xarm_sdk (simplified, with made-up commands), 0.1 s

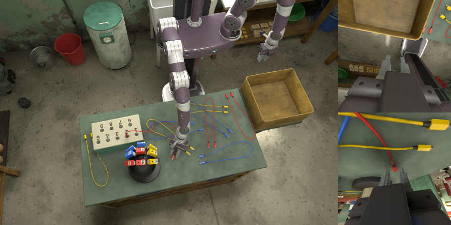R 628 -264 36, 39 -31 -87, 61 79 -1, 26. L 210 371 254, 0 0 -100, -1 -100 0, 26. Base. Camera 971 -378 1446, -40 9 -91, 21 98 1
right.set_servo_cartesian([628.3, -264.0, 35.6, -179.3, 30.0, 142.9])
right.set_gripper_position(238)
left.set_servo_cartesian([210.4, 370.9, 253.6, 180.0, -0.1, -0.5])
left.set_gripper_position(236)
base.move(0.0, 0.0, 0.0)

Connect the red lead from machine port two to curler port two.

right.set_servo_cartesian([631.7, -267.3, 32.6, -180.0, 30.2, 143.6])
left.set_servo_cartesian([210.3, 370.7, 253.7, 180.1, -0.1, -0.5])
